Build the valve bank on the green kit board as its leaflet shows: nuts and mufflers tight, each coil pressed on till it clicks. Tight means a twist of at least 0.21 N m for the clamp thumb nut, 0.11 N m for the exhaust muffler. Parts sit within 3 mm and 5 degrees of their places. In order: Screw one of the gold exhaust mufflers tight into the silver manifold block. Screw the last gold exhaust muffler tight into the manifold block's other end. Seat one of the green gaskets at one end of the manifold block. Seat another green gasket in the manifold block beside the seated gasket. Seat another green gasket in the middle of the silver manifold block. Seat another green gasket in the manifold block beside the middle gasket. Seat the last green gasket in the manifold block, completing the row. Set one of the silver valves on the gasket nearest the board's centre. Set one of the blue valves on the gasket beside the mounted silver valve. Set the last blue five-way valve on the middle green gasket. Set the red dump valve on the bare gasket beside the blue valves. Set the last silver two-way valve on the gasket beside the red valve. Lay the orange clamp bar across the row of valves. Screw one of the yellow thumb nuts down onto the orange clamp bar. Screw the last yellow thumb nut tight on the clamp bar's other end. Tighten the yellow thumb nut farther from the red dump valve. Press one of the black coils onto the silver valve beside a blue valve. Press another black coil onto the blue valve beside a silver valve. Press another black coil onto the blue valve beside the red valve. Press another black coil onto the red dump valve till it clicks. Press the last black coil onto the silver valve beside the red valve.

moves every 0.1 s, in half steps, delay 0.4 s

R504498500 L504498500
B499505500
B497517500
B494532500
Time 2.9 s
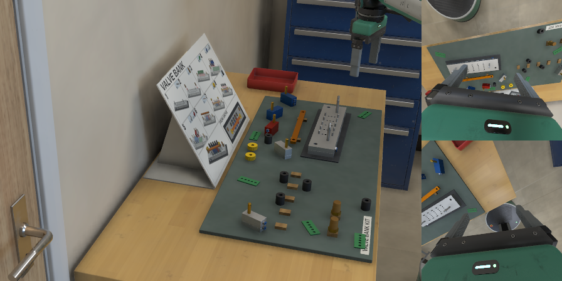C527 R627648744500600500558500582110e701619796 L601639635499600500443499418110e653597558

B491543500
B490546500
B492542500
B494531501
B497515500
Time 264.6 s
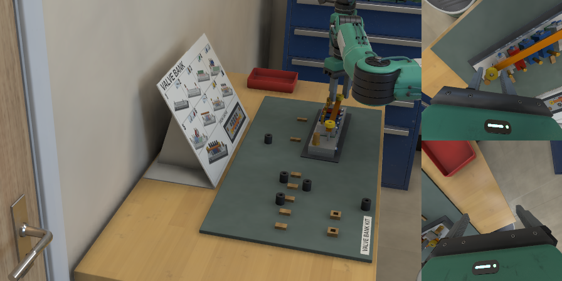C527 R613673764500600500558500582110e703626787 L600685692499600500421499439041e601634599

L503496499500388500500
L503498499501388498500e499502502
L502498501502388501500
L502496501502388501500
L504496500500396500500
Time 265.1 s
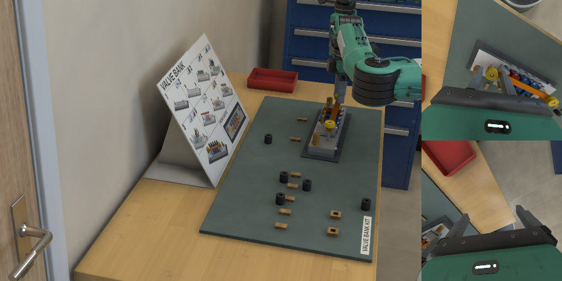C527 R613673764500600500558500582110e703625788 L599685692499600500512500401041e601634599

L503500499500434500500
L502500501500474500500
L502498501
hold
L503498499500502500460
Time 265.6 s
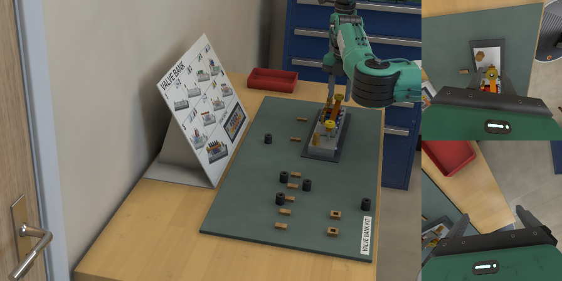C527 R613672764500600500558500582110e703626787 L600685692499600500590501457041e601635599

hold
hold
hold
L503498499502506501500
L503498499500546500500e500496504
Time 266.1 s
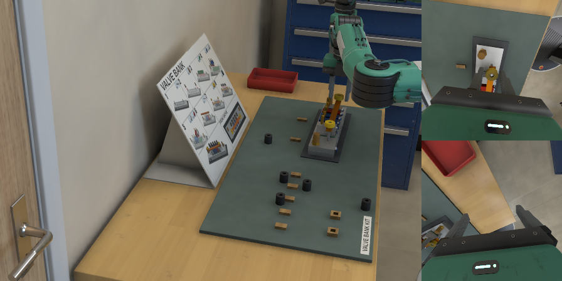C527 R613673764500600500558500582110e703626787 L600685692499600500595501468026e601635599

L503498499499588502500
L503498499499608502500
L503498499499610502500e499496502
L503498499499612502500
L503498499499612502500
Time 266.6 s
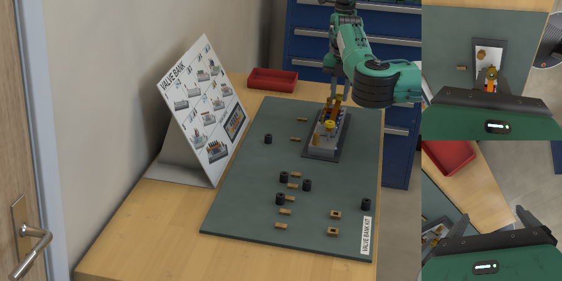C527 R613673764500600500558500582110e703626787 L600685692499600500589501455025e601635599

L502498501499612502500e500496509
L502498501499612502500
L502498501499612502500
L502498501499612502500
L502498501499614502500e499494506
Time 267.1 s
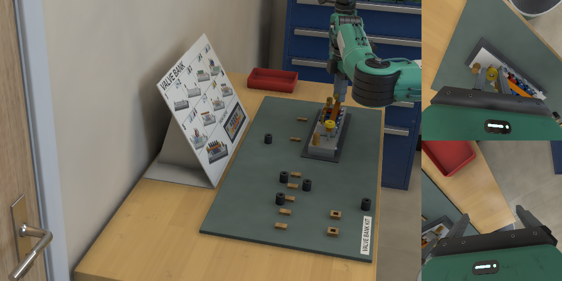C527 R613673764500600500558500582110e703626787 L600686692499600500510500400025e601634599

L502498501499614502500
L502498501499612502500
L502498501499612502500
L502498501499612502500e499494506
L502498501499612502500
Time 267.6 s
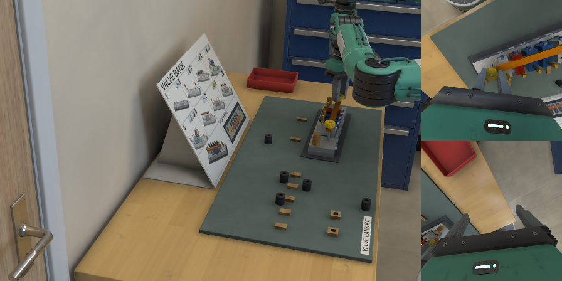C527 R613673763500600500558500582110e703626787 L600686692499600500419500441025e601633599

L503498502499612502500
L503498502498612503500
L504498500499612502500e499494506
L504498500499612502500
L504498500499614502500
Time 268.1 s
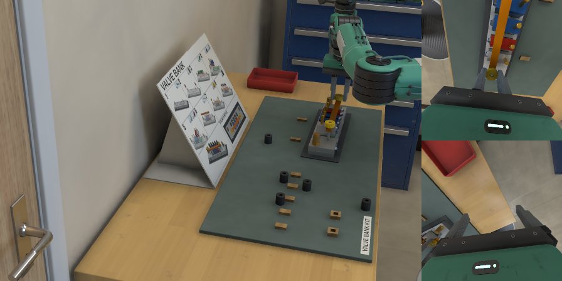C527 R613673763500600500558500582110e703626787 L599686692500600500404500529025e601633599

L504498500499614502500
L504498500500612500500e500500504
L504498500500612500500
L504498500499612502500
L504498500499612502500e499496506
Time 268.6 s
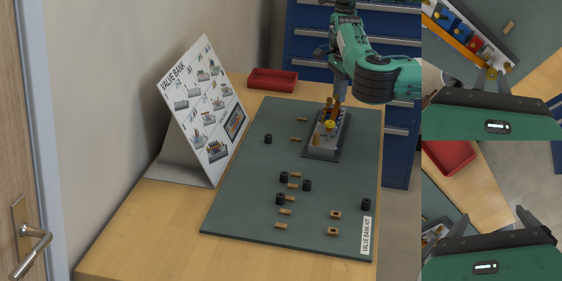C527 R613673764500600500558500582110e703626787 L599686692499600500475500597025e601632599

L503498499497612501500
L503498499497606501500
L503498499499566502500
L503498499499524502500
hold
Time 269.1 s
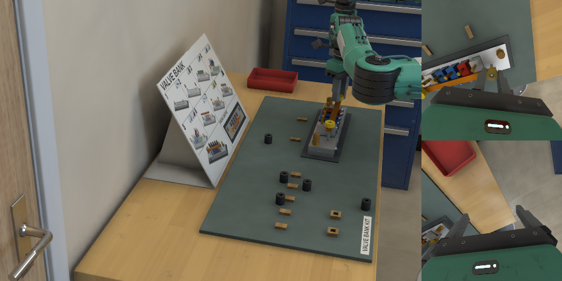C527 R613673764500600500558500582110e703626788 L599686692499600500578501563025e601632599

hold
L503498499499500502515
hold
hold
hold
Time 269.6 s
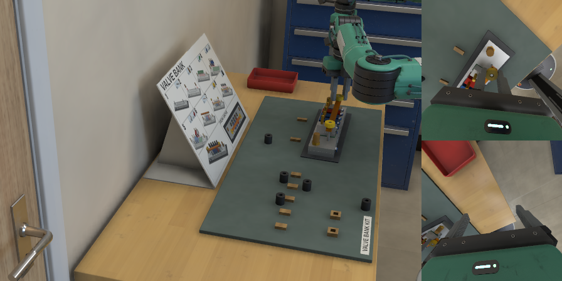C527 R613673764500600500558500582110e703626787 L599686692499600500598501518025e601632599

L502498501500492500500
L502498501500454500500
L503498499500414500500e500500504
L503498499500392500500
L504496500502388501500e499498502
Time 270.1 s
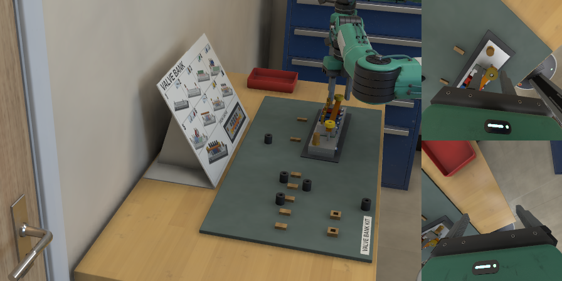C527 R613673764500600500558500582110e703626787 L600686692499600500598501518040e601632599

L504498500502388501500
L502496501500388500500
L502496501500388500500e500500509
L503498499500388500500
L503498499502388501500
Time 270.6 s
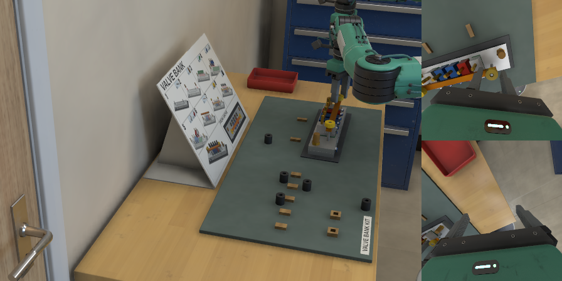C527 R613672763500600500558500582110e703626788 L600686692499600500569501572040e601632599

L503502499502388501500e499502502
L502498501502388501500
L502496501500388500500
L503496499501388498500
L503498499501388498500e500502504
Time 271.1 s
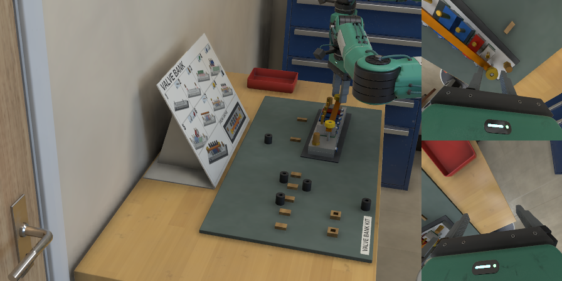C527 R613673763500600500558500582110e703625788 L600686692499600500464500593040e601633599

L503498499500388500500
L503498502500388500500
L503500502502388501500
L502498501502388501500e500502504
L501498498500388500500
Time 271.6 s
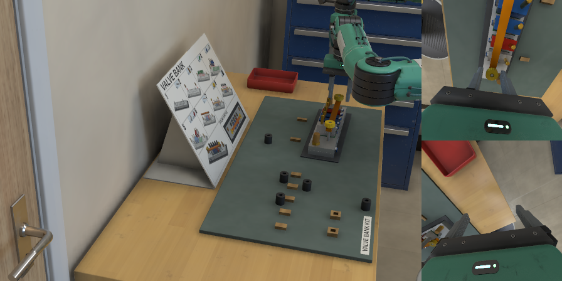C527 R613673764500600500558500582110e703626787 L600686692499600500404499527040e601633599

L503498499500388500500
L503498499500388500500e499502502
L502496501502388501500
L502496501502388501500
L503498499502388501500e500500504
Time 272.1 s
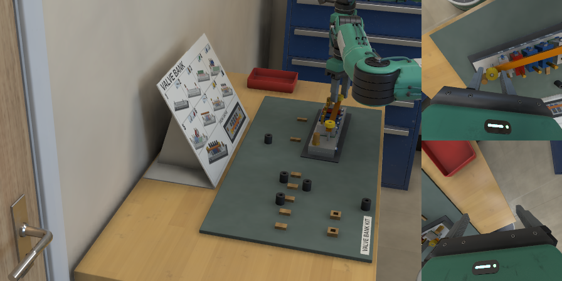C527 R613672764500600500558500582110e703625788 L600686692499600500427499431040e601634599

L503498499500388500500
L503498499501388498500
L504500500503388499500
L502498501502396501500e500502504
L502496501500434500500
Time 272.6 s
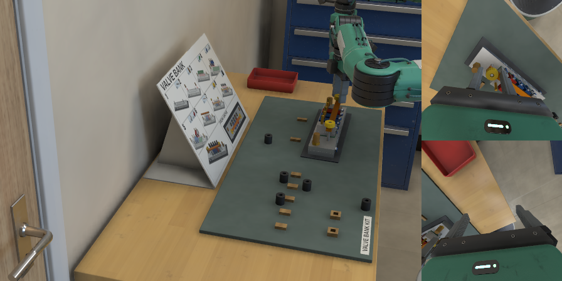C527 R613673764500600500558500582110e703626787 L600686692499600500532500405040e601634599

hold
L503500499499496502500
hold
hold
L503496499500500500460
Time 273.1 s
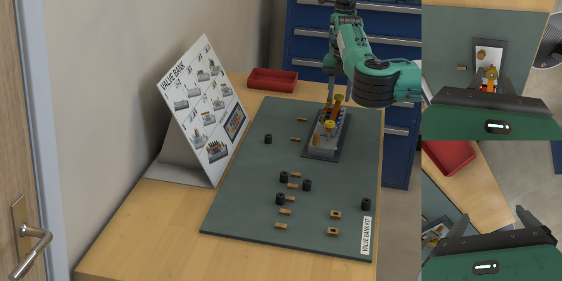C527 R613672764500600500558500582110e703626787 L600686692499600500594501465040e601635599

hold
hold
hold
L503498499500508500500
L503498499500546500500
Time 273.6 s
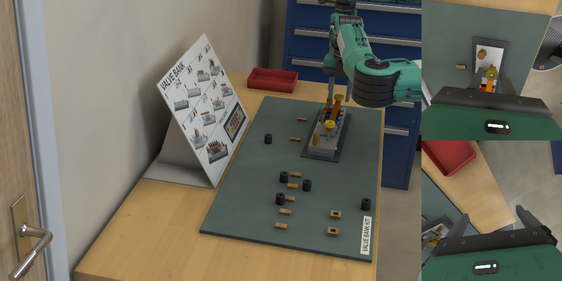C527 R613673764500600500558500582110e703626787 L600686692499600500594501467032e601635599

L503498499500588500500
L503498499500608500500e500498504
L503498499498612499500
L502498501498612499500
L502498501498612499500e499498506
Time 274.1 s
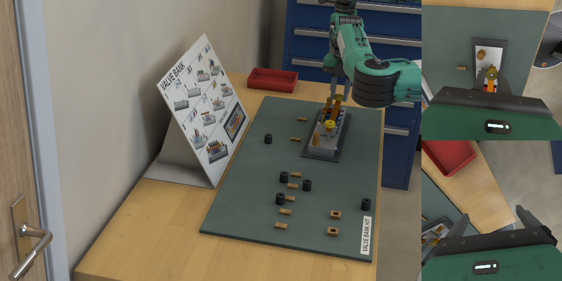C527 R613673764500600500558500582110e703626788 L600686692499600500592501462027e601635599

L503498499497614501500
L503498499499614502500
L503498499497612501500e499494506
L503498499497612501500
L502498501497612501500
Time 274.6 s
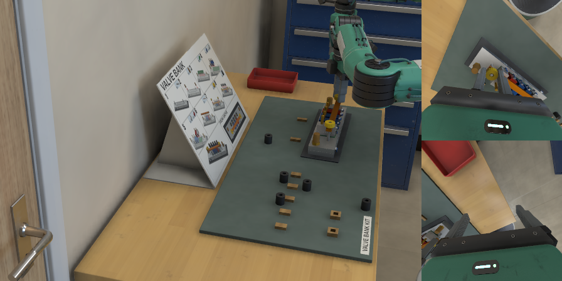C527 R613673763500600500558500582110e703626788 L600686692499600500509500400027e601634599

L502498501497612501500
L502498501499614502500e499494506
L502498501499614502500
L502498501499612502500
L502498501499612502500
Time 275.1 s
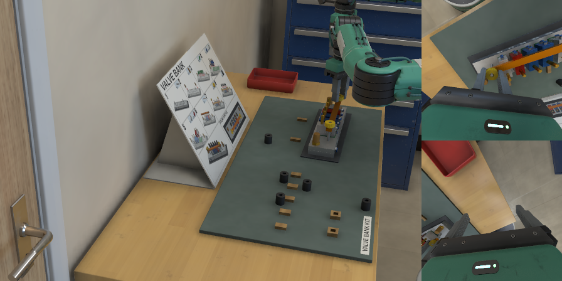C527 R613673764500600500558500582110e703626787 L600686692499600500425500434027e601634599

L502498501499612502500e500498504
L502498501499614502500
L503498499499614502500
L503498499500614500500e499496502
L503498499500612500500
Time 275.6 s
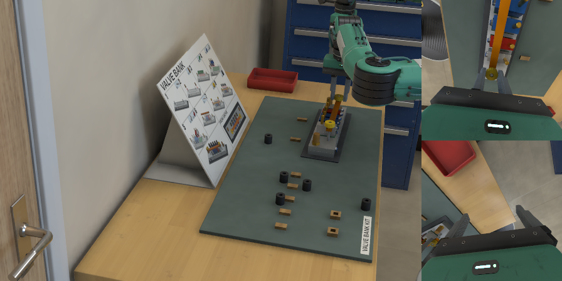C527 R613673764500600500558500582110e703626787 L600686692499600500408500540027e601634599

L503498499500614500500
L502498501499614502500
L503498499499614502500e500496509
L504498500500618500500
L503498499500610500500
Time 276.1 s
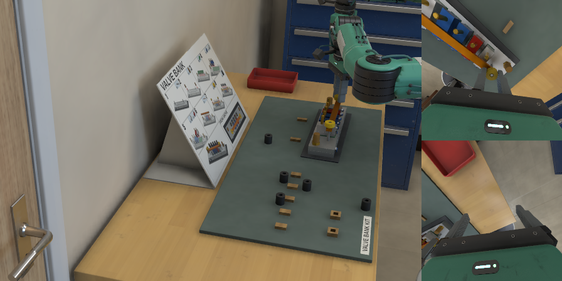C527 R613673764500600500558500582110e703626787 L600686692499600500487500599025e601632599

L503498499500570500500
L502498501
L502498501500506500500
hold
hold
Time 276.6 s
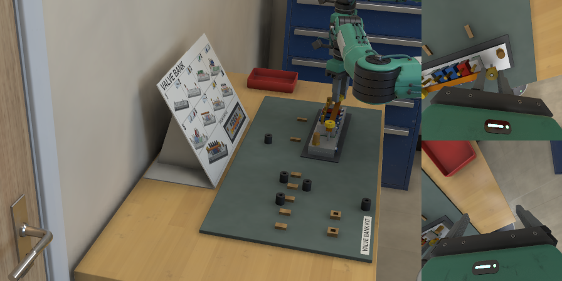C527 R613673763500600500558500582110e703625788 L600686692499600500577501564026e601632599

L503498499500504500515
hold
hold
hold
L502496501
L502478501
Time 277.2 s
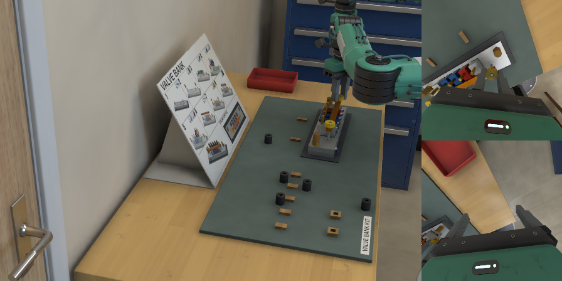C527 R613673764500600500558500582110e703625788 L600686692499600500584501555033e601632599

L503460499499494502500
Re497502496 L501454494499466502500e500476500
L499458486500434500500e501476494
Re497506496 L495466476500414500500
L493476471500408500500
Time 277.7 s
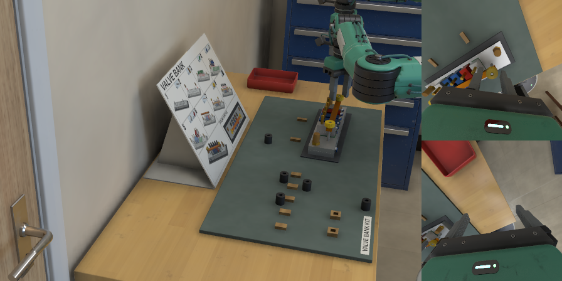C527 R613673764500600500558500582110e703625788 L599683692499600500584501554040e601632599

L492488466500406500500e505494475
L492492466500404500500
L492496466500402500500
L492500466499404502500
L492500466499404502500
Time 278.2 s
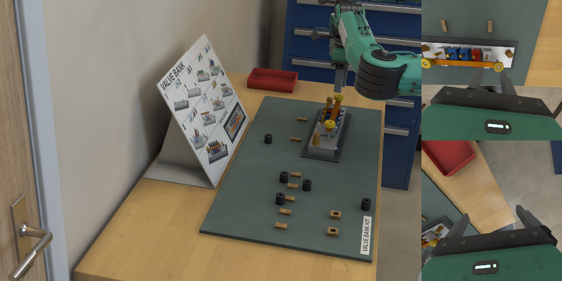C527 R613673764500600500558500582110e703626787 L598675686499600500533501595040e601628595

L492500466500404500500e508500470
Re495506497 L492500466500404500500e509496471
L492498466500404500500e508496473
L492500466500404500500e509498471
L492498466500404500500
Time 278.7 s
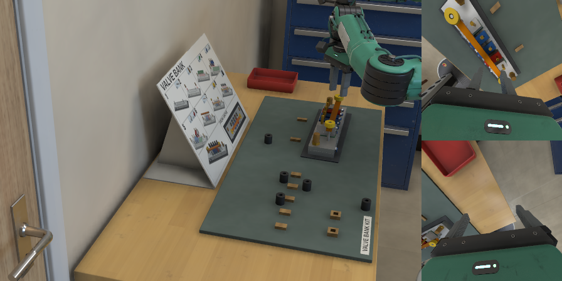C527 R613673764500600500558500582110e703625787 L595675678499600499455500589040e603627586

L492498466500404500500
L492500466500404500500
L492500466499404502500
L492500466499404502500
L492500466500404500500e512498475
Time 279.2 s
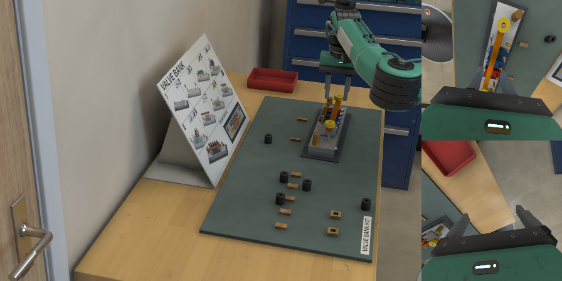C527 R613673764500600500558500582110e703626787 L592675668500600499401500513040e606627577

L492500466502404501500e514494471
L492498466502404501500
L492498466500404500500
L493500467500406500500
L492500466500406500500
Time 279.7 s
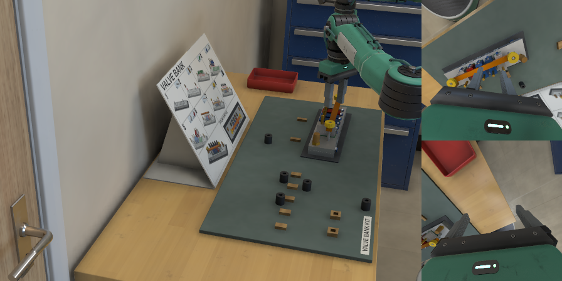C527 R613673764500600500558500582110e703626787 L589676659500600499422499438040e609627569

L493502467500406500500
L492504468500412500500e512498482
L497510477499438502500
L498512487499464502500
L500510496
